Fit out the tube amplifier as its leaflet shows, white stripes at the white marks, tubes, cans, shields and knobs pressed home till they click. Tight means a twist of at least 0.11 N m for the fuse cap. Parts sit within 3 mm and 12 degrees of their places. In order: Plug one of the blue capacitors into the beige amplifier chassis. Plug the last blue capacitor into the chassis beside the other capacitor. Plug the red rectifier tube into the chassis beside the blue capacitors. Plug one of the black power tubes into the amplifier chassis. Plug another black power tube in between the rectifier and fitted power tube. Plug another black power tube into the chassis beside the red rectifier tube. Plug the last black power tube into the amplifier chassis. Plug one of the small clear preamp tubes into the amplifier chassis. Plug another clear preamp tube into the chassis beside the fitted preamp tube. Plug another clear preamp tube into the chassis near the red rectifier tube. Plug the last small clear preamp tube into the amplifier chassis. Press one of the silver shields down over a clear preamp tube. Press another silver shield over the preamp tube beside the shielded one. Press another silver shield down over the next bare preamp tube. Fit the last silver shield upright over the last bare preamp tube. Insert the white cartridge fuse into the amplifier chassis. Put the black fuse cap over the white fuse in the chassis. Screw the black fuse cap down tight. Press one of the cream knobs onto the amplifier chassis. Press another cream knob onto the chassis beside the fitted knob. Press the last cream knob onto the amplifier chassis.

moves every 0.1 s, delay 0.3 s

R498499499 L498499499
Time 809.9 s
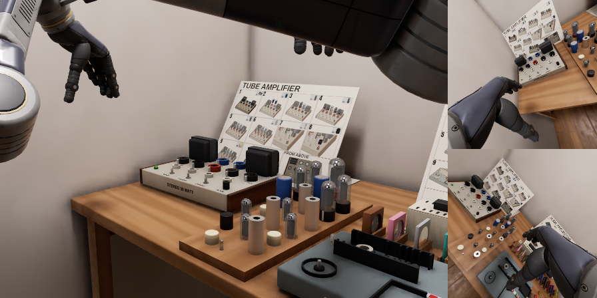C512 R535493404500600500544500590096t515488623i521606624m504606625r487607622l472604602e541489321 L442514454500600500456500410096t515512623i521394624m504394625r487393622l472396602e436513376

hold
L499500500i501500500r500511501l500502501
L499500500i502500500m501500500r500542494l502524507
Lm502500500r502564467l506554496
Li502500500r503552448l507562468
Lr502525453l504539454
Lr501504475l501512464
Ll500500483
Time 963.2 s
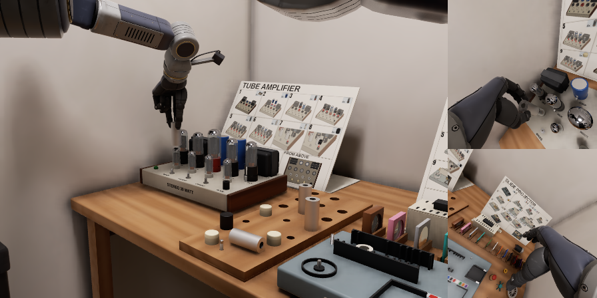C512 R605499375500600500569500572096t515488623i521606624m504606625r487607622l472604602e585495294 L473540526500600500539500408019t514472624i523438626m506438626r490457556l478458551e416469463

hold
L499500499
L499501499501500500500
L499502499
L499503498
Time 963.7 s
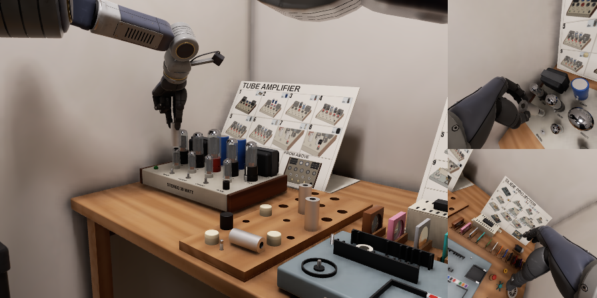C512 R605499375500600500569500572096t515488623i521606624m504606625r487607622l472604602e585495294 L473540526500600500539501408019t514472624i523438625m506438626r490457556l478458551e416469463

L499505498
L499507499
L500511500
L500515499
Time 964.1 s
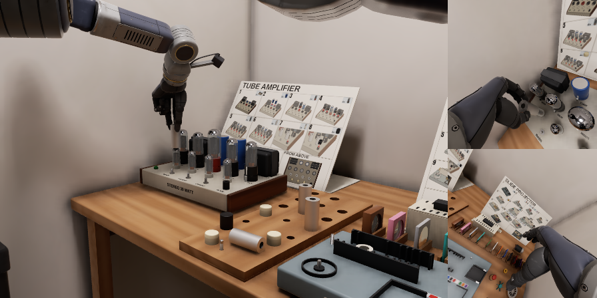C512 R605499375500600500569500572096t515488623i521606624m504606625r487607622l472604602e585495294 L473542526500600501539501408019t514472624i523438625m506438626r490457556l478458551e416470463

L499517499e504508502
L499516499e504508502
L499513499e505506502
L500510499e503505501
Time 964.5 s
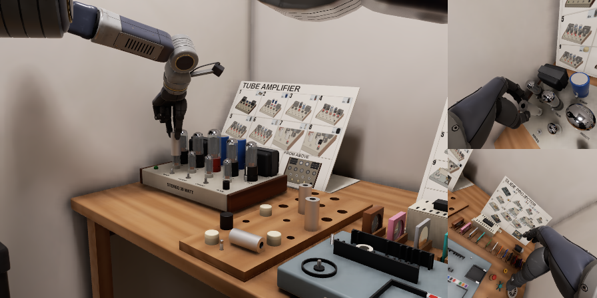C512 R605499375500600500569500572096t515488623i521606624m504606625r487607622l472604602e585495294 L473548526500600501539501408019t514472624i523438625m506438626r490457556l478458551e417474464

L500506499
L500503499
L499504499
L499504499
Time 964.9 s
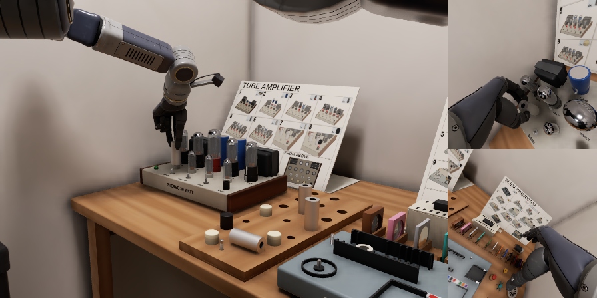C512 R605499375500600500569500573096t515488623i521606624m504606625r487607622l472604602e585495294 L473553526500600501539501408019t514472624i523438625m506438626r490457556l478458551e418476464

hold
hold
Lt503482495
hold
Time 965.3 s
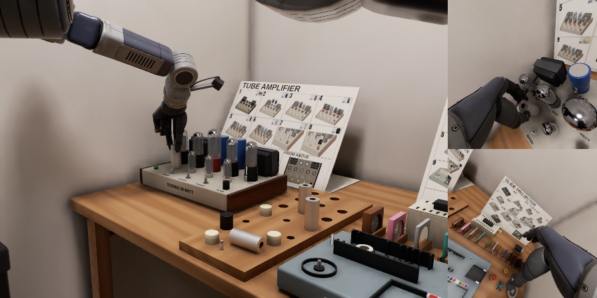C512 R605499375500600500569500572096t515488623i521606624m504606625r487607622l472604602e585495294 L473555526499600501539501408019t514472624i523438625m506438626r490457556l478458551e418477464

Lt503478493i498512496m500511495
L499500499t504467486i498517493m499516492r500500501
L499502499t504464484i497519492m499517491r500499500
L499506499t504463484i497520492m499518492
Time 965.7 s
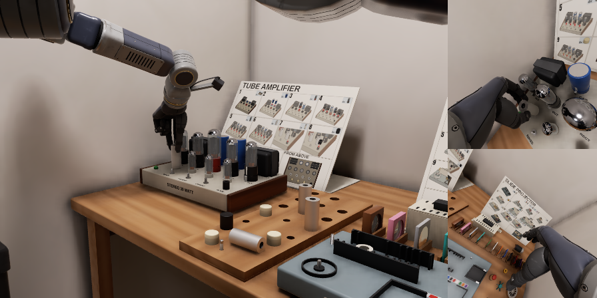C512 R605499375500600500569500572096t515488623i521606624m504606625r487607622l472604602e585495294 L473555526499600501539501408019t515472624i523438625m506438625r490457556l478458551e418477464

L500508499m500518492
L500511499
L499514499
L499514499
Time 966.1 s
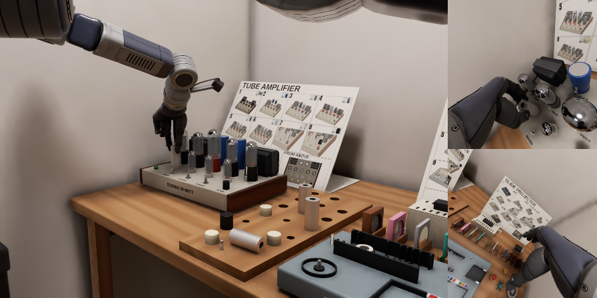C512 R605499375500600500569500572096t515488623i521606624m504606625r487607622l472604602e585495294 L473556526499600502539502408017t514471624i525439625m504439625r490457556l478458551e418478464

hold
L499512499499500500500
hold
L499511499
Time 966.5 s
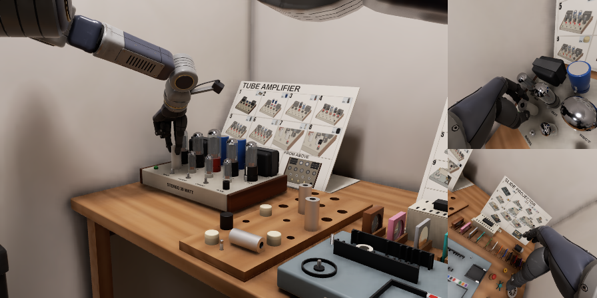C512 R605499374500600500569500572096t515488623i521606624m504606625r487607622l472604602e585495294 L473556526499600503539503408016t513471624i525439625m504440625r490457556l478458551e419479464

L499506499
L499501499
L499498499
L499495499
L499495498
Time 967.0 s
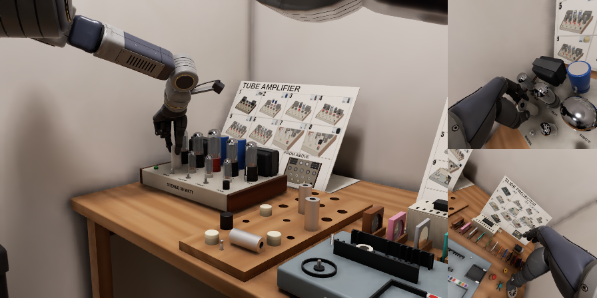C512 R605500375500600500569500573096t515488623i521606624m504606625r487607622l472604602e586495294 L473556526499600502539502408016t513471624i526439625m504440625r490457556l478458551e418479464

Le502496501
hold
hold
Lt504472489i496514495m501514493
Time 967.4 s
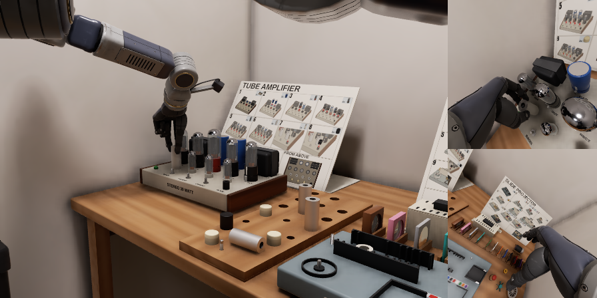C512 R605499376500600500569500572096t515488623i521606624m504606625r487607622l472604602e585495294 L473556526499600501539502408017t513471624i526439625m504440625r490457556l478458551e418478464

Lt501490497i499505498m501505498
Lt500501500i500499500m500499500
Lt500502500i500498500m499498500
Lt500502500i500497500m499497500
Lt500503500i500496500m499496500
Lt501506500i499493500m501492500r500502503l500502504
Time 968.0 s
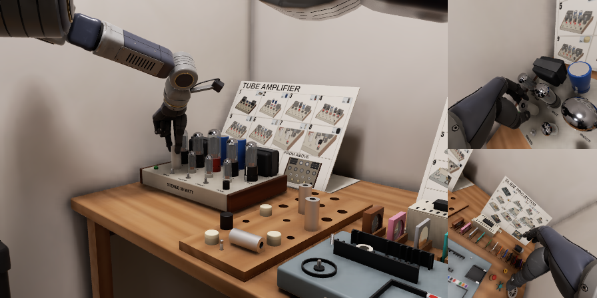C512 R605499375500600500569500572096t515488623i521606624m504606625r487607622l472604602e585495294 L473555526499600502539502408020t513473624i526438625m504438626r490457556l478458551e418477464

Lt501504500m502493500r500501503l500501503
Lt501502500r500502506l501502506
Lt501499500i499499500r500501503l501500503
L499498499m501500500r500500502l500500503
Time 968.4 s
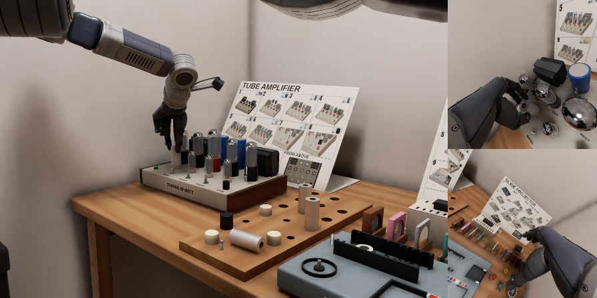C512 R605499375500600500569500572096t515488623i521606624m504606625r487607622l472604602e585495294 L473555526499600502539502408031t514477624i525432626m504432626r490458557l478459553e418477464

L499491499499500500500r500500502l500500502
L500485499t500501500i500498500m501499500
L504484494499500500500r500500502
L511486487499501499500r500500502l501500501
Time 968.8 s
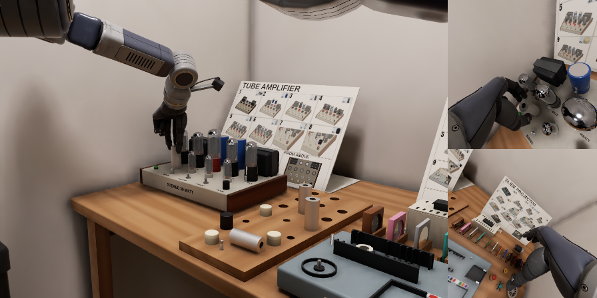C512 R605499375500600500569500572096t515488623i521606624m504606625r487607622l472604602e585495294 L473554526499600501539501408033t515478624i524430626m506429626r490459562l478460557e418477464

L520490477500503500500r500500502e508491502
L527495468500505500500e511492503
L532498462500506500500r500501501l500501501e514498504
L534499461500506500500r500501501e518501505
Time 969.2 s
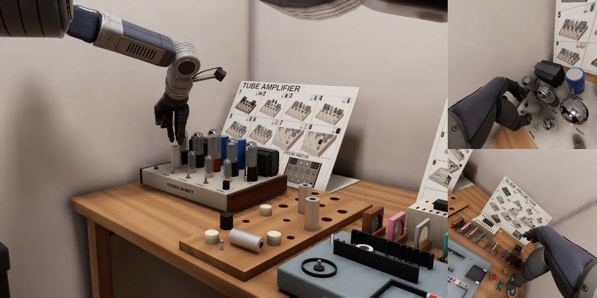C512 R605499375500600500569500572096t515488623i521606624m504606625r487607622l472604602e585495294 L476548522500600500538500408036t515478624i524428626m507428626r490459564l478460559e419473464

L535500460500507500500e520500505
L535500459500508500500e523500505
L534500460500508500500e525504505
L535500460499508500500e530503504
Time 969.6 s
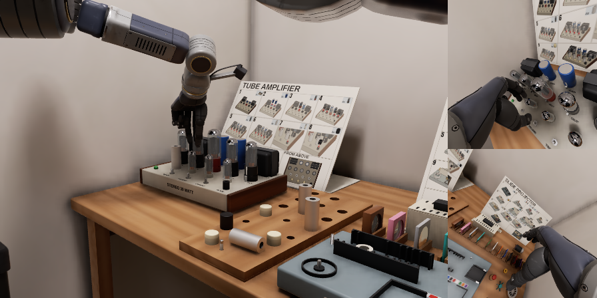C512 R605499375500600500569500572096t515488623i521606624m504606625r487607622l472604602e585495294 L491547505500600500529500404036t515478624i524428626m507428626r490460566l478461560e426472466

L535500459499508500500e532503503
L535499459500508500500e532505502
L535499460500508500500e535504500
L534500460500508500500e537504498
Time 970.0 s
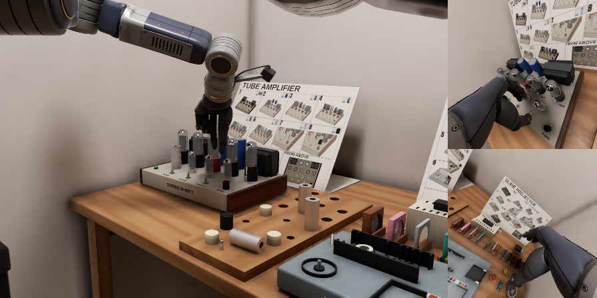C512 R605500375500600500569500572096t515488623i521606624m504606625r487607622l472604602e585495294 L506548487500600500517500402036t515478624i524428626m507428626r490460566l478461560e438473467

L534499460500508500500e537506496
L534500460499508500500e539505493
L534500460499508500500e541506490
L535499461500507499500e540506488
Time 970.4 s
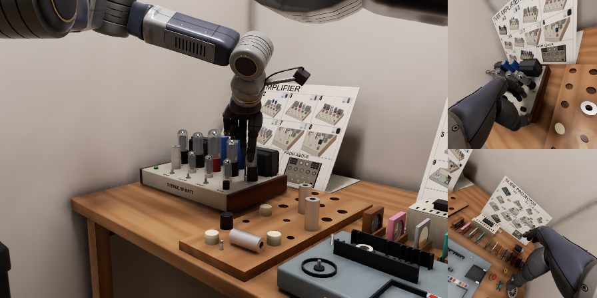C512 R605499375500600500569500572096t515488623i521606624m504606625r487607622l472604602e585495294 L522547470500600501505501400036t515478624i524428626m507428626r490460566l478461560e455475466

L533502461500506499500e540506485
L530506464500505500500e536507484
L522513474500504500500e527511486
L513519484e517513490
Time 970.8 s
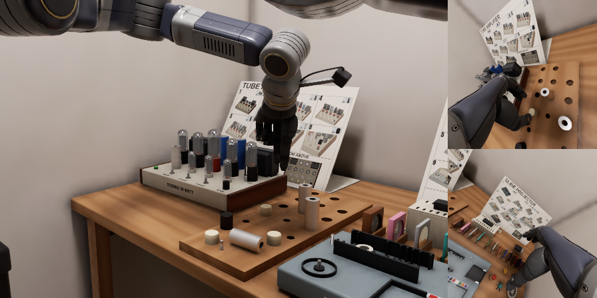C512 R605499375500600500569500572096t515488623i521606624m504606625r487607622l472604602e585495294 L538548452500600500494500400036t515478624i524428626m507428626r490460566l478461560e472477461

L505519493500501499500e509510494
L500516498
L498509500
hold
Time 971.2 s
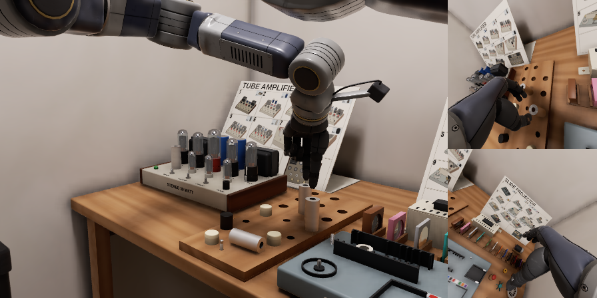C512 R605499375500600500569500572096t515488623i521606624m504606625r487607622l472604602e585495294 L547554441499600500489500401036t515478624i524428626m507428626r490460566l478461560e482482456

hold
hold
L498505500
L498511500
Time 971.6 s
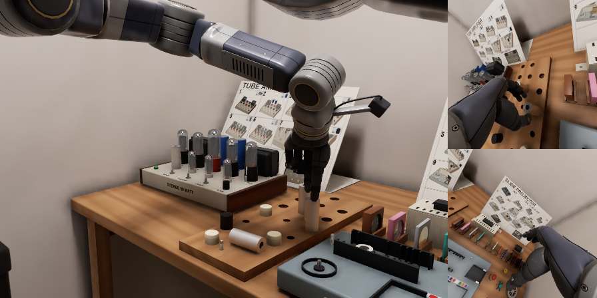C512 R605499375500600500569500572096t515488623i521606624m504606625r487607622l472604602e585495294 L547558441500600500488500401036t515478624i524428626m507428626r490460566l478461560e482483456

L498512500
L499510500
L499506500
L498501500
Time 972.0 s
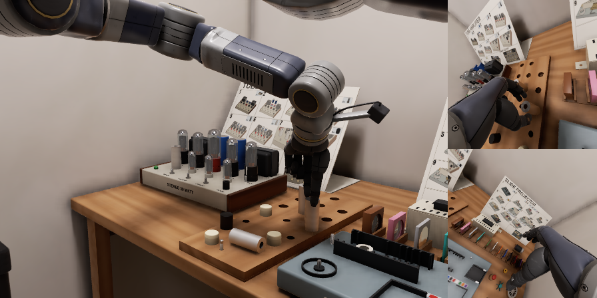C512 R605499375500600500569500572096t515488623i521606624m504606625r487607622l472604602e585495294 L547561441500600500488500401036t515478624i524428626m507428626r490460566l478461560e482486455

hold
Lt500496500i500505500m500505500
Lt500495500i500506500m500506500
Lm500506500
Lt500496500i500506500m500506500
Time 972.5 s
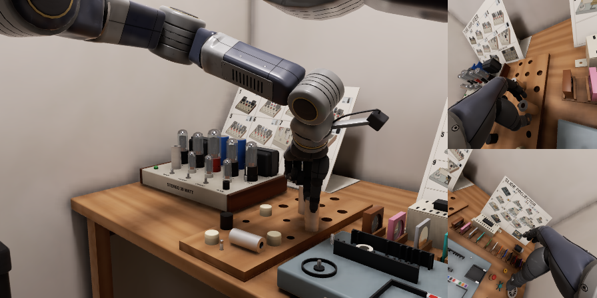C512 R605499375500600500569500572096t515488623i521606624m504606625r487607622l472604602e585495294 L547563441500600500488500401036t515478624i524428626m507428626r490460566l478461560e482487455

Lt500496500i500506500m500506500
Li500506500m500506500
Lt500499500i499502500m500502499
Lt501492498i499503499m499504498r500500499l501500499
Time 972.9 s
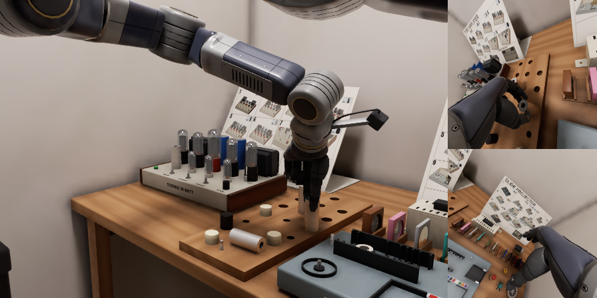C512 R605499375500600500569500572096t515488623i521606624m504606625r487607622l472604602e585495294 L547563441500600500488500401023t515473624i524435626m507435626r490460566l478461560e482487455

L499500500t502484496i499506498m499507497r500500497l501500497
Lt502479494i499509497m499509496
Lt502481494r500500497
L499499500t501481494i498510497m500511496r500500497l501499497
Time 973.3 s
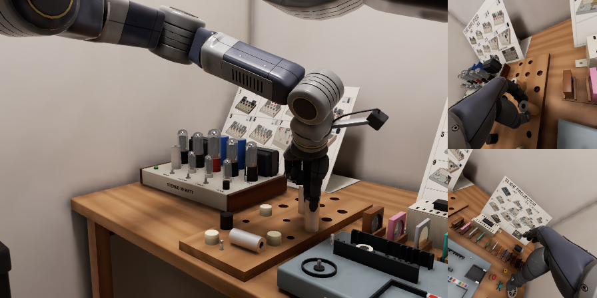C512 R605499375500600500569500572096t515488623i521606624m504606625r487607622l472604602e585495294 L547563441500600500488500401021t515473625i524437626m506437626r490460565l479461559e482487455

L499497500
L498491500i498511496m500510496r500500497
L497485501r500499497l500500498
L495475503e496485504
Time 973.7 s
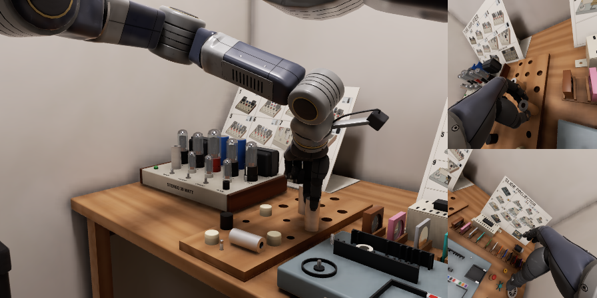C512 R605499375500600500569500572096t515488623i521606624m504606625r487607622l472604602e585495294 L547563441500600500488500401019t515471624i524438626m506438626r490460561l479461556e482487455

L493467507500499500500i498510497r500499497l500500498e493478506
L486463515500497500500
L479465522500495500500
L474471529500494500500r500499499l500499499
